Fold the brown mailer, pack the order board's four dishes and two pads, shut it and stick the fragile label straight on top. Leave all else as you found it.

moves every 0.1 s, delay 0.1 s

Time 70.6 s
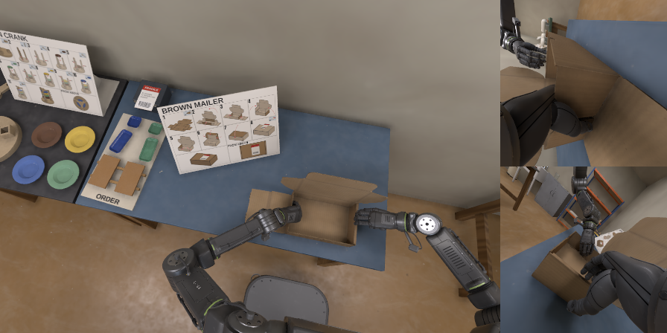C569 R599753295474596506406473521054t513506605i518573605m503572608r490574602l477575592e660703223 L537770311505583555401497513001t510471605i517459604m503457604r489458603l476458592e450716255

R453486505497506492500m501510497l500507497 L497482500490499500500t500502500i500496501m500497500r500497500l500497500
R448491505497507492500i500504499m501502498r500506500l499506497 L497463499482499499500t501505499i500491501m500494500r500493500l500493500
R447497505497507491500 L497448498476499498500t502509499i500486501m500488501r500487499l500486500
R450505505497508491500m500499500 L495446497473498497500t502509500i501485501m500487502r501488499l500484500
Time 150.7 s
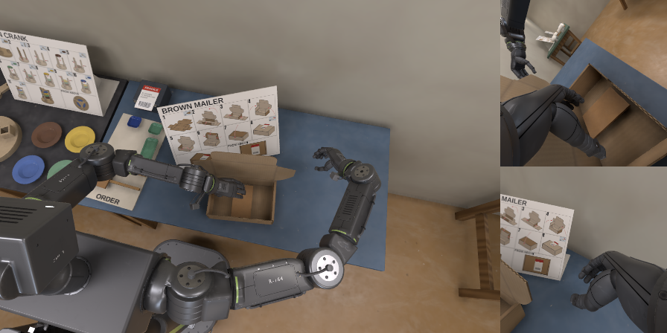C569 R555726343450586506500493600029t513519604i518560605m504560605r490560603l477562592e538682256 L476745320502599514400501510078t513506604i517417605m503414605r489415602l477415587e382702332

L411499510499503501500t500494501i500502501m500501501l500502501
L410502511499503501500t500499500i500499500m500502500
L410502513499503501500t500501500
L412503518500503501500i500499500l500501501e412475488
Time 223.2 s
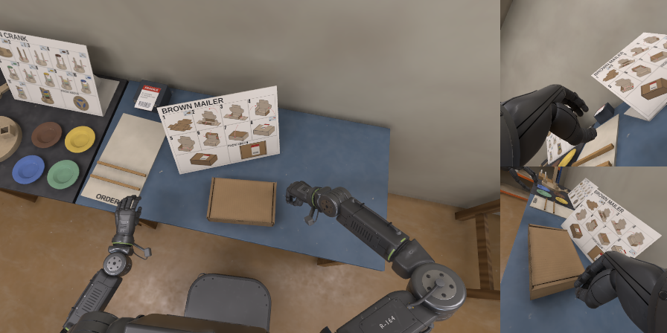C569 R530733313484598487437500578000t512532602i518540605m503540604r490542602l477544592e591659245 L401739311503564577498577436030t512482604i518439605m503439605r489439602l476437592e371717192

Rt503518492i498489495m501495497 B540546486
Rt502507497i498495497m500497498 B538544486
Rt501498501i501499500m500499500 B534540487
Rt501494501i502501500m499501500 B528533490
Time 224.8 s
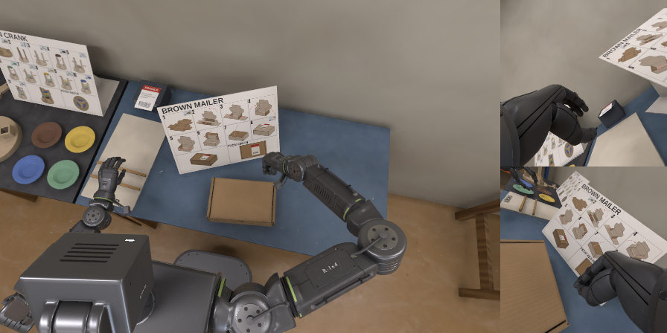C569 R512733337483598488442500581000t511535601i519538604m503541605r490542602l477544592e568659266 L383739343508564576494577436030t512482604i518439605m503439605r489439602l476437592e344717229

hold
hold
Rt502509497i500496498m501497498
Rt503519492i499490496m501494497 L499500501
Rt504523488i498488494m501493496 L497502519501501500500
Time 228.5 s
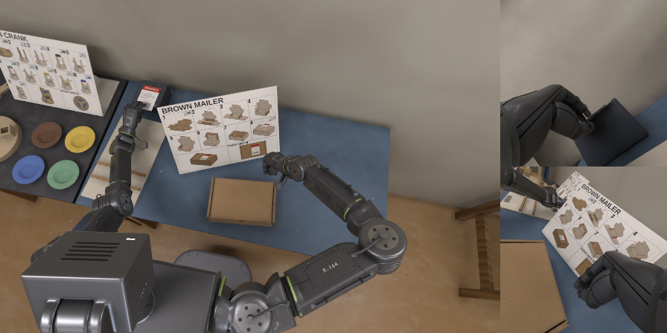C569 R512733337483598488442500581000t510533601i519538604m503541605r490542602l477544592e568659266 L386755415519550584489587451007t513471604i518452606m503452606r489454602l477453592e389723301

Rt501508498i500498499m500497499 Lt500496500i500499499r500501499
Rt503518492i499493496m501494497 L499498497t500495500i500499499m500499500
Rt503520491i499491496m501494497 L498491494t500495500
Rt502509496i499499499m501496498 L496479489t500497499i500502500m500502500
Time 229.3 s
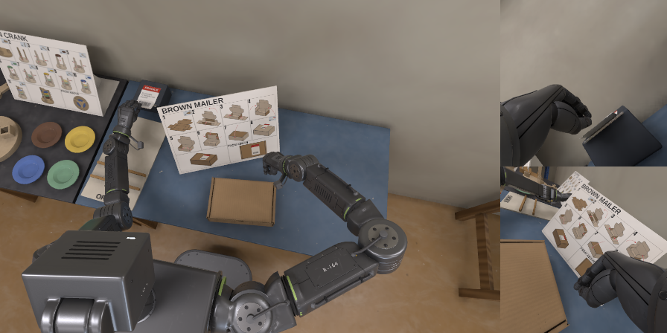C569 R512733337483598488442500581000t509535600i518536604m503542605r490542602l477544592e568659266 L384746410518551584488586450000t513462603i517454605m503455605r490456602l477456592e387730291

Rt500501500i500499500m500498499 L488460431e437508428
Rt502513495i498492497m500495497 L487475420e444501422
Rt503522489i497487494m501493495 L486484415502500499500e458496418
Rt502519491i498490495m501494496 L491488414e474494417
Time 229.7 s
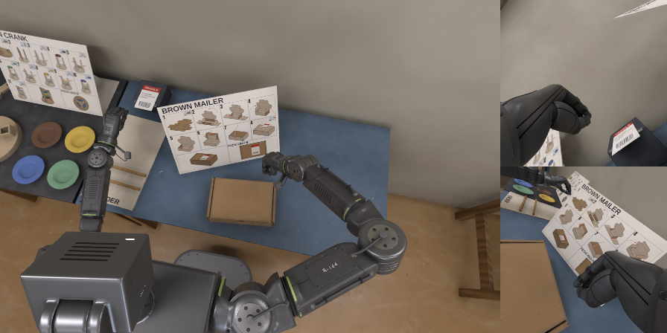C569 R512733337483598488442500581000t510534601i520539604m503541605r490542602l477544592e568659266 L380732390517551584490586450000t512461602i517454605m503456604r490457601l477456592e367734268

Rt501508497i499496499m500496498 L501491414501499499500t502494498i500506498m500501499e491493417
Rt502498501i503502501m499497499 L516494417t501501501i500502500m500499500r500499501e508494419
Rt502494502i504505502m499498500 L531496420500499500500t501502501i501501500e526495422
L534497434500499500500e537497435
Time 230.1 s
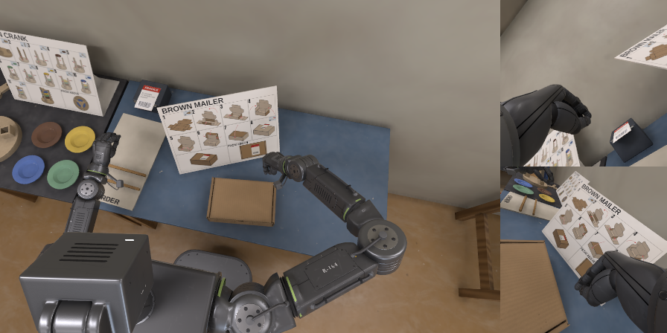C569 R512733337483598488442500581000t508537600i517537603m503542606r490542602l477544592e568659266 L380729363516550585491587451000t512462603i517454605m503456604r490456602l477456592e360731241

Rm500499499 L524498458t500499499e532499458
L512498480t501497499i499503499m500501500r500501499e520500480
Rm500499499 Lt501491497i499506498m500502500r500502499e509501494
Rt500502499i500499500m500498499 Lm500502499e503501498
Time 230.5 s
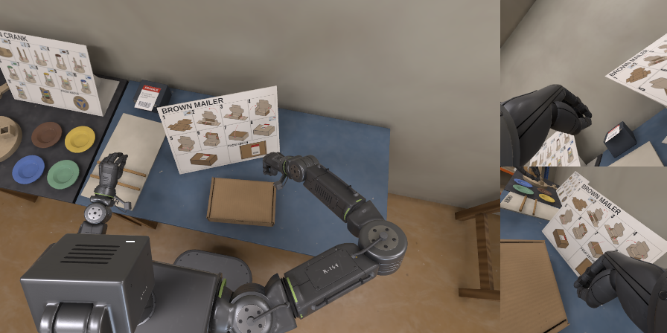C569 R512733337483598488442500581000t509533601i519539604m503541605r490542602l477544592e568659266 L389729346515550585491586451000t513463603i518454605m503455604r490456602l477456592e369730224

Rt501513495i499494498m501495498 Lt501499500i500501499m501500500r500499500e501501500
Rt503522489i498488494m501493496 Lt501500500i500502499r500499500e500500500
Rt502515494i498492497m501495497 Le500500500
Rt501504498i500499499m500496498 Lm500501500r500499500e500500500
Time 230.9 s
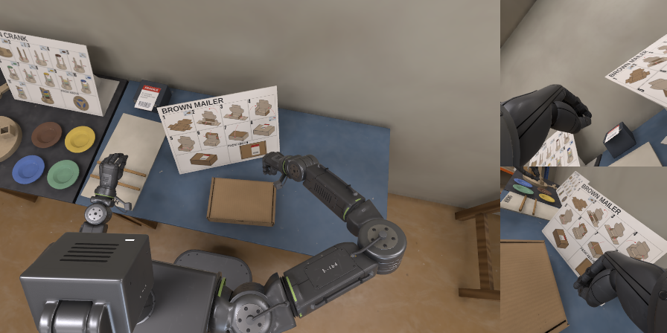C569 R512733337483598488442500581000t509537600i518536603m504541606r490542602l477544592e568659266 L389729346516550585491586451000t513462603i518454605m504456605r490456601l477456592e370730224

Rt500495502i501504502m500498499 Le500500500
Rt500494501 L499500499e500500500
Rt500496501i500505502 L498501502e500501503
L493507519t500502500i500498500m499497500r500496501l500496500e500508520
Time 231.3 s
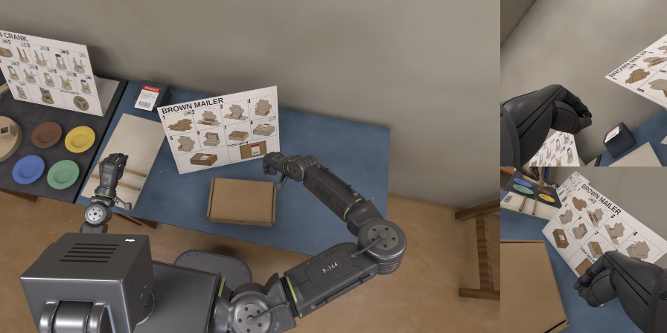C569 R512733337483598488442500581000t509534601i518537604m504542606r490542602l477544592e568659266 L389729346516550585491586451000t513463603i518455605m504456605r490455601l477456592e370730224

L485515542499501500500t500511501i500491500m499491500r500491501l499489500e501515542
L479521560t500518501i500486500m500485500r500487500l500486500e505519560
Rt501508498i499495498m500497498 L476524569498501501500t500516501i500487500m500486500r500491500l500488500e508517569
Rt502518492i498489495m500494496 L479525571498501501500t500510500r500492500l500492500e513513573
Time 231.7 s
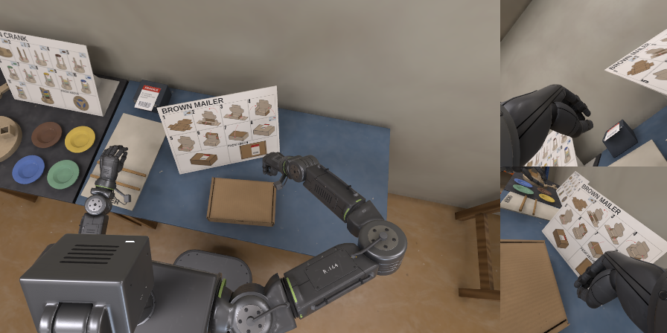C569 R512733337483598488442500581000t509533601i518540605m504541605r490542602l477544592e568659266 L385732356516551585490586450012t513472604i518447605m503448605r490447602l476447592e371734234

Rt502520490i498488494m500493496 L484526571498501501500l501494500e516508576
Rt501510496i499494497m500496498 L494528571498501501500
Rt501499500i500501500m501497499 L503530571498501500500
Rt500494502i501505502m501499500 L510531571500501500500
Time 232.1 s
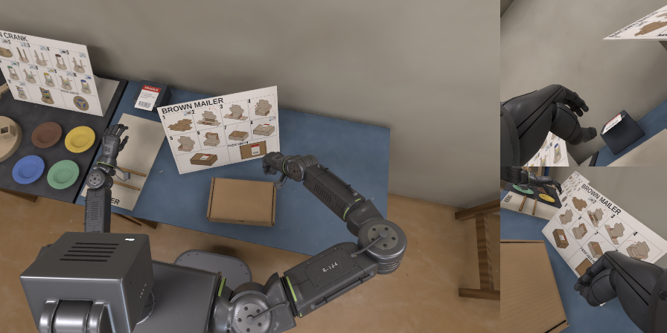C569 R512733337483598488442500581000t508538600i517534602m502542605r490542602l477544592e568659266 L380741380517552583489585449030t513481604i518439605m503439605r490440602l477438592e377738258

L514532570502501500500
L516527563505501499500
Rt500498501m501498499 L516519553507500498500
Rt500503500i500499500m501498499 L514510540507500498500
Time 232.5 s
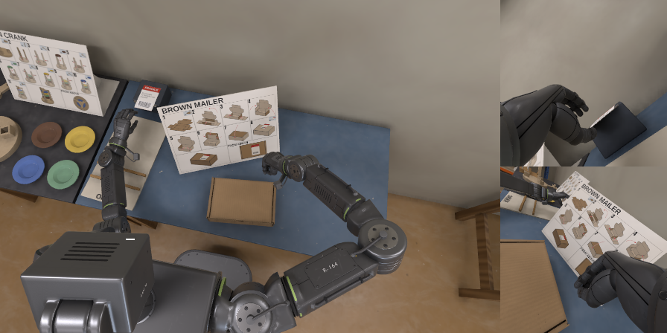C569 R512733337483598488442500581000t509533601i518539604m503542606r490542602l477544592e568659266 L382752403519551584488586451030t513482604i518439605m503439605r490439602l477437592e388733286

Rt501513495i499493497m501495497 L511504529506500498500t500498500i500502500m500502500r500502500
Rt502518492i498490496m500494497 L507500517t500495500i500504500m500504500r500505500l500503500
Rt501508497i499496498m500496498 Lr500505500
Rt500496501i499503501m500498499 L501498502t500496500i500504500m500504500r500505500
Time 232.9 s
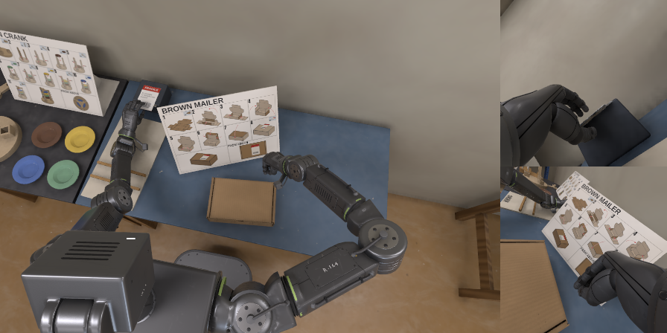C569 R512733337483598488442500581000t509537601i518536603m503542606r490542602l477544592e568659266 L386755414520544588490590458027t513480604i518441605m503441605r490441602l477438592e388720305

Rt500495501 Lt500496500i500504500m500504500r500505500l500503500
Rm500498499 Li500504500m500504500r500505500l500504500
Lt500497500i500504500m500504500r500505500l500504500
Lt500496500i500504500m500504500r500505500l500506499
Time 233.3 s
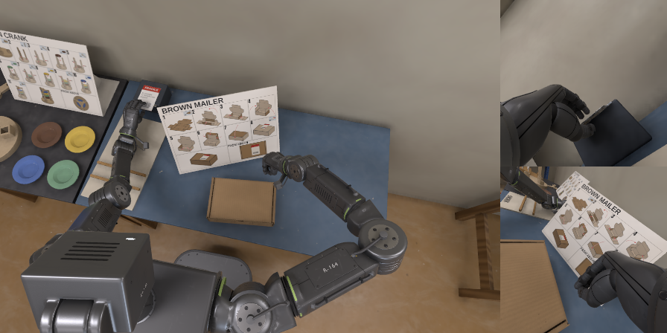C569 R512733337483598488442500581000t508534601i517538604m503542606r490542602l477544592e568659266 L387755415520543588490590458017t513475604i518446605m503446605r490448602l477442592e388719306

Li500504500m500504500r500505500l500506499
Lt500496500i500504500m500504500r500505500l500506500
Lt500496500i500505500m500504500r500506500l500504500
Lt500496500i500505500m500504500l500505500
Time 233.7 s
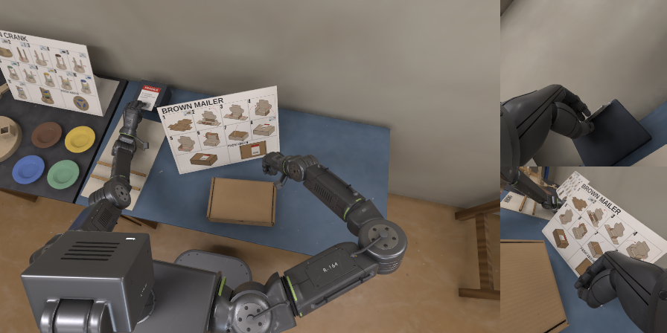C569 R512733337483598488442500581000t508533601i517539604m503541605r490542602l477544592e568659266 L387755415520544588490590457008t513471604i518451605m503451605r490454602l477449592e388719306

Lt500496500i500505500m500505500r500501499l500505500
Lt500496500i500505500m500505500r500500499l500505500
Lt500498500i500501500m500501500r500502499
Lt501491496i499506497m500502498r500501499l500504500
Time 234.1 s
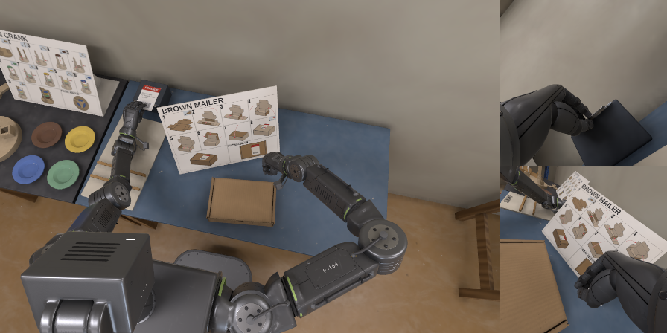C569 R512733337483598488442500581000t508533601i517539604m503541605r490542602l477544592e568659266 L386754415520544588490590458001t513468605i518454606m503455606r490456602l477455592e388719306

Lt502481492i499511495m501505497r500502499
Lt503474487i499514493m501507496r501503499
Lt503476488i499513493
Li497513493
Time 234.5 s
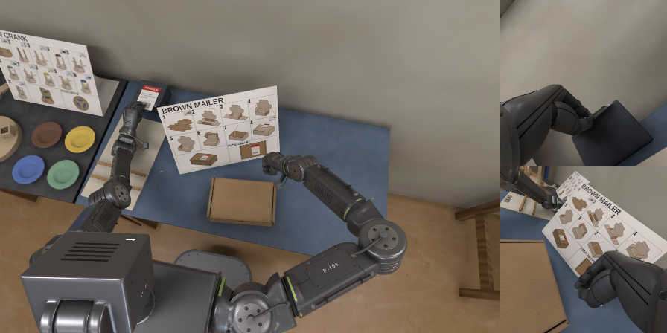C569 R512733337483598488442500581000t508533601i517539604m503541605r490542602l477544592e568659266 L386754415520543588490590458000t513466604i519456606m504455605r489457602l476458592e388719306

Lr500503499
hold
hold
L500498497i494514493r501504498
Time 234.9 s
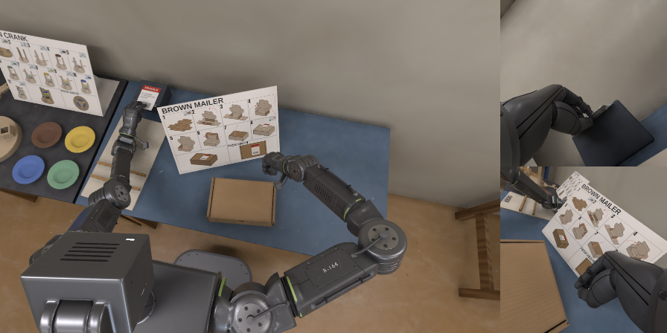C569 R512733337483598488442500581000t508533601i517539604m503541605r490542602l477544592e568659266 L386754415520543588490590458000t514465604i522456605m504455605r490457602l477459592e388719306

L500494495
L499491494
L498488492
L498486491
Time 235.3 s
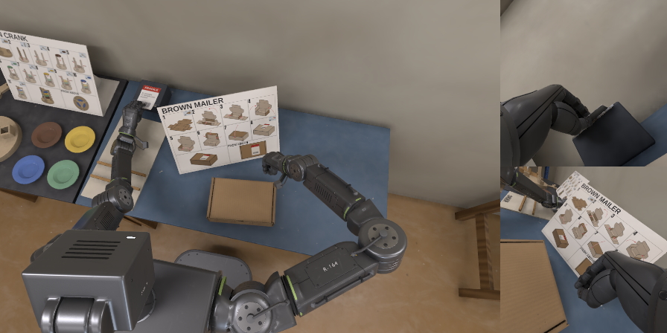C569 R512733337483598488442500581000t508533601i517539604m503541605r490542602l477544592e568659266 L386753415520544588490590457000t513464603i517456605m504456604r490457602l477459592e389721304

L498484490
L497479490t503479489r500501499
L497473487499500500500e497517474
L495458482498500501500e485520465
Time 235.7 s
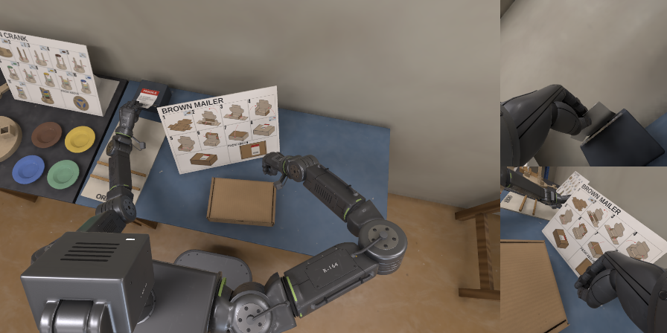C569 R512733337483598488442500581000t508533601i517539604m503541605r490542602l477544592e568659266 L385747412520544587490590457000t513463603i517456605m504456605r490460600l477459592e391726298

L495448477497500501500t503481490e470519461
L498455480e472512471
Le482505484
L501488494
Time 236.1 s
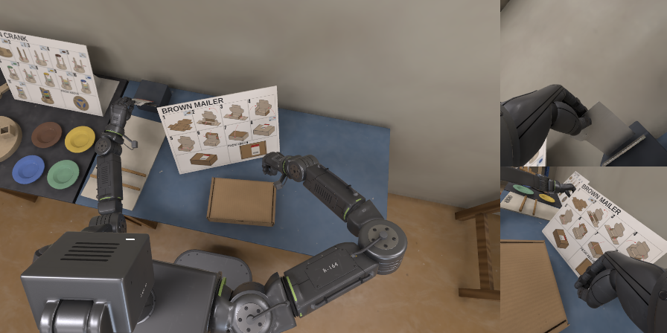C569 R512733337483598488442500581000t508533601i517539604m503541605r490542602l477544592e568659266 L384734406519548586489588454000t513463603i517456605m504455605r490459600l477459592e384732286

hold
hold
hold
hold
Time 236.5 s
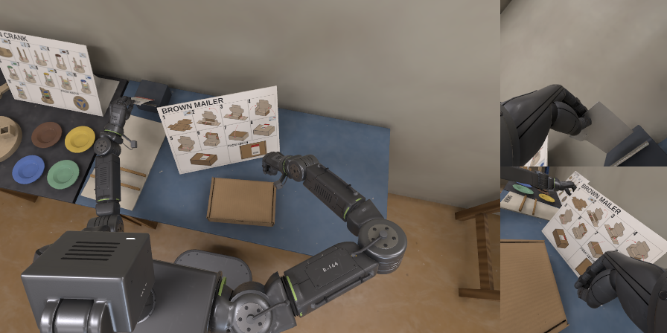C569 R512733337483598488442500581000t508533601i517539604m503541605r490542602l477544592e568659266 L384732405520547586489588454000t513463603i517456605m504455605r490459600l477459592e382733284

hold
L498498491
L495497481
L490496463500499500500
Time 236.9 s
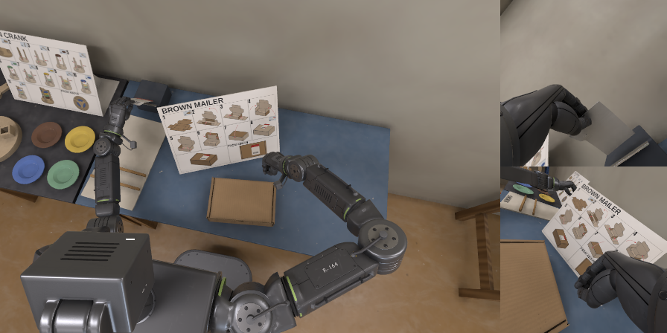C569 R512733337483598488442500581000t508533601i517539604m503541605r490542602l477544592e568659266 L384732404520547586489588454000t513463603i517456605m504455605r490459600l477459592e382733284

L487493447
L485492436501499499500e474509437
L485491430501499499500e475505432
L487492428
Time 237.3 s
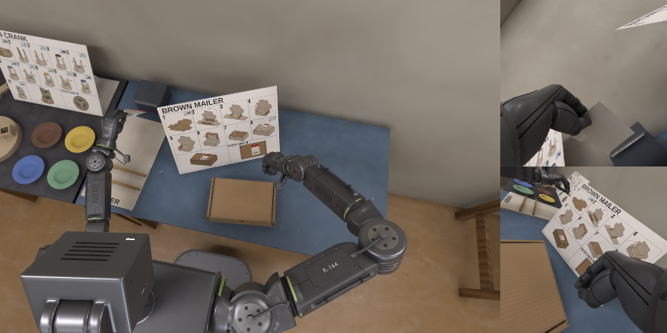C569 R512733337483598488442500581000t508533601i517539604m503541605r490542602l477544592e568659266 L380730388518547586490588454000t513463603i517456605m504455605r490459600l477459592e375736269

L492492428500499500500
L503494429500499500500
L516496431e516496432
L528499434501499500500e525494435
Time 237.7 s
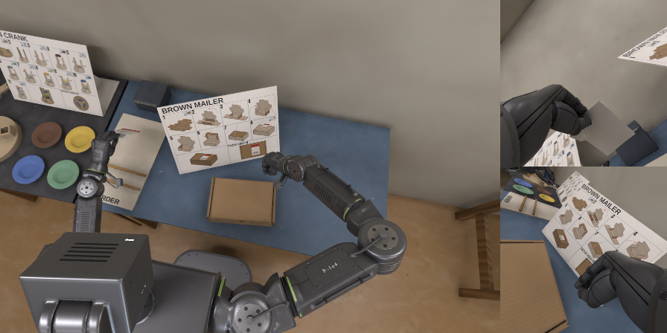C569 R512733337483598488442500581000t508533601i517539604m503541605r490542602l477544592e568659266 L379728364517547586491588453000t513463603i517456605m504455605r490459600l477459592e370736246

L533501440e535492440
L526501457t503482491i500515492m500507496e530493458
Le521496477
hold
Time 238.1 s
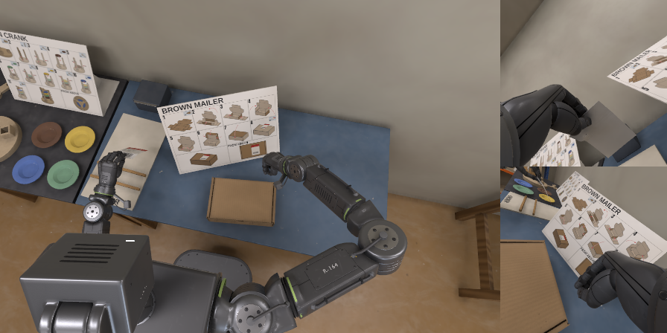C569 R512733337483598488442500581000t508533601i517539604m503541605r490542602l477544592e568659266 L388729347516547587491588454000t513463603i516456605m504456604r490459600l477459592e379733226

L501500498500500499500
hold
hold
hold
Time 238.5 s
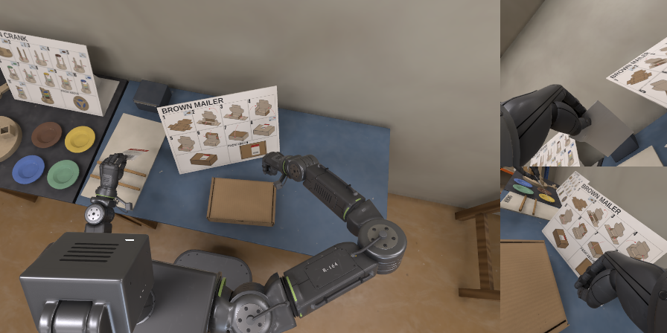C569 R512733337483598488442500581000t508533601i517539604m503541605r490542602l477544592e568659267 L389729346516547587492588454000t512463603i515456605m503456604r490459600l477459592e381733224

B498498501
L499500499i501516492m500506497 B492490503
B484480507
B476470511
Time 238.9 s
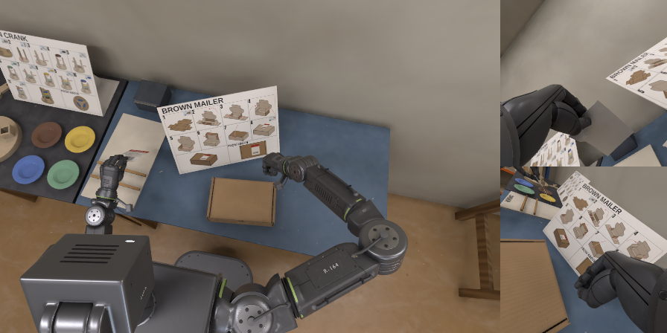C569 R513733336483598488441500581000t508533601i517539604m503541605r490542602l477544592e569659265 L389729344516547587492588453000t513463603i517456605m503456604r490459600l477459592e382733222

Lt502482491i498515493 B469462513
B464456515
B462453516
Li497513493 B461452517
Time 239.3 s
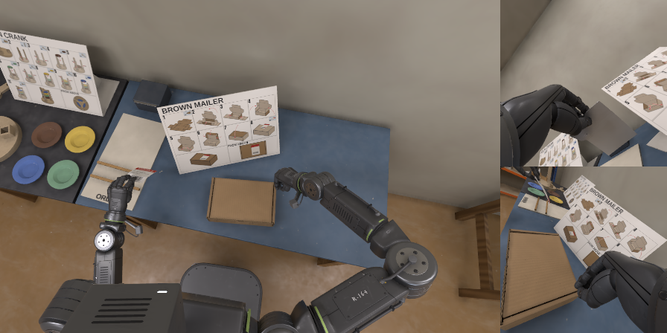C569 R523733321483598487438500578000t508533601i517539604m503541605r490542602l477544592e581659255 L400728324512547588494588454000t514463603i520456605m502456604r490459600l477459592e396733204

B463454516
B466459514
Lt503483492i501517492 B471465512
B478473509
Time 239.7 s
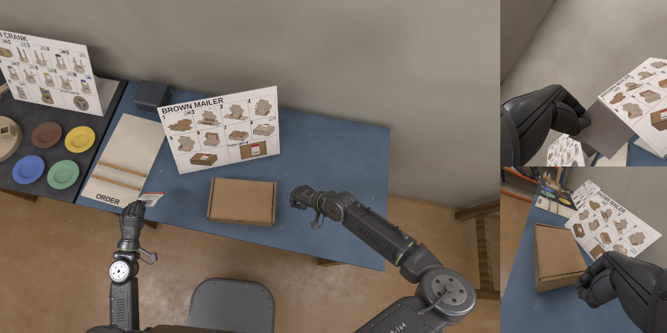C569 R536733306484598487434499575000t508533601i517539604m503541605r490542602l477544592e596659242 L412728303508547588496588453000t512463603i514455605m502456604r490459600l477459592e414733183

B487483506
Lt501482492i498515493
hold
Li497513494
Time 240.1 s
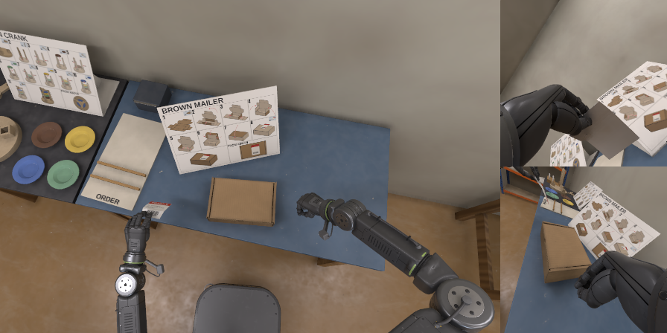C569 R539733301484598487433499575000t508533601i517539604m503541605r490542602l477544592e602659238 L416728297507547588497588453000t513464603i520457605m502456604r490459600l477459592e421733175

hold
hold
Lt502480490i494509495
hold
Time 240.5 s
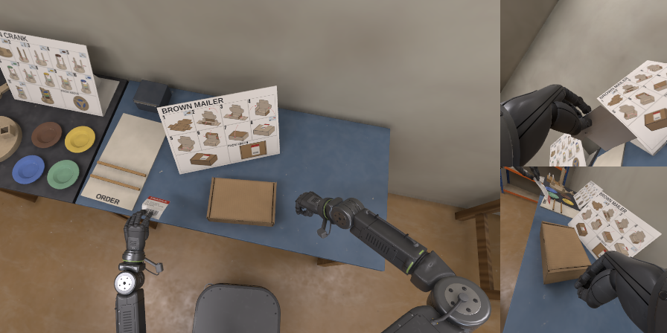C569 R539733302484598486433500574000t508533601i517539604m503541605r490542602l477544592e602659238 L416729297507547588497588453000t512465604i522459604m502455605r490459600l477459592e421733175

hold
Li499514493m502508496
Lt505482492i500515493
hold
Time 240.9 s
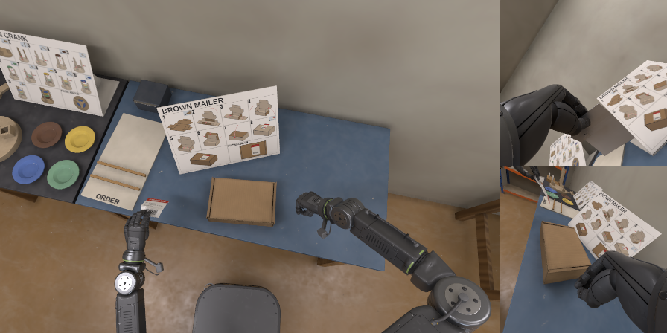C569 R539733302484598486433500574000t508533601i517539604m503541605r490542602l477544592e602659238 L415729297507547588497588453000t511463603i517456605m503455605r490459600l477459592e421733175

hold
Li498513494m500509495
hold
L514500501
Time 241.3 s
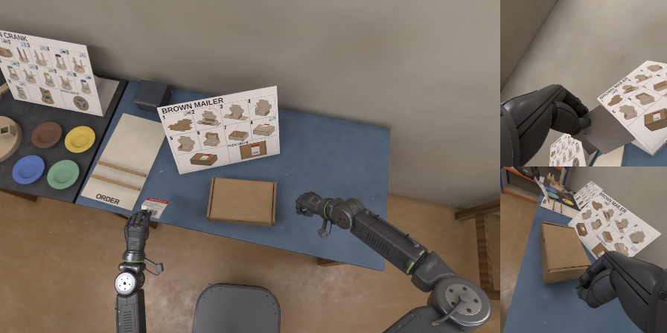C569 R539733302484598486433500575000t508533601i517539604m503541605r490542602l477544592e602659238 L416729297507547588497588453000t511464603i515457605m503455605r490459600l477459592e421733175

L536499503t506481491i502515492m501507496e504501501
L557499505e502502504
L568499506e499503508
L572499506t503481491i498513494e493505515
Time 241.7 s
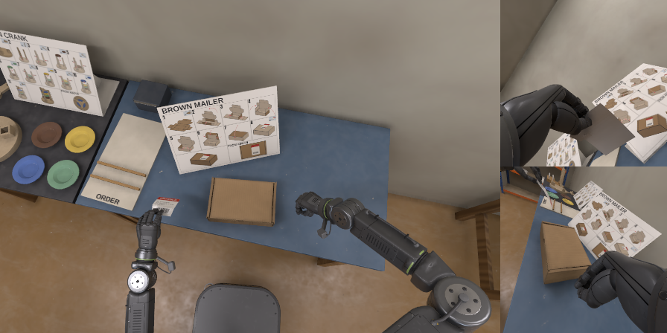C569 R539733302484598486433500574000t508533601i517539604m503541605r490542602l477544592e602659238 L427729299506547588497588453000t513464604i519457605m504456604r490459600l477459592e422733176

L573500506e490507522
L573500506e490509530
L572500506i495511495e494510537
L572500506e500510542
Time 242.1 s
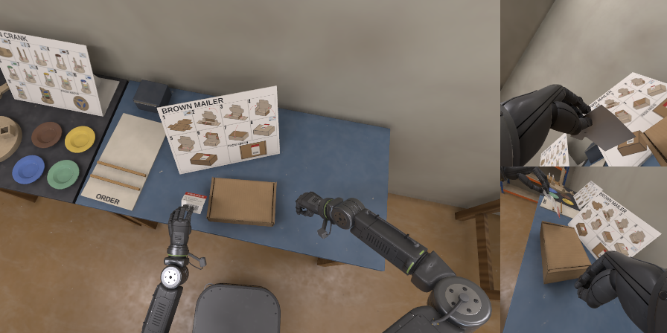C569 R539733302484598486433500574000t508533601i517539604m503541605r490542602l477544592e602659238 L451728302506547588497589454000t513464604i522458605m504455605r490459600l477459592e421736182

L573500506e506510547
L572500506t505481491i498514493e511509551
L571500506t505480491i499515493m500509496l500501500e516507554
L561500505e516504550
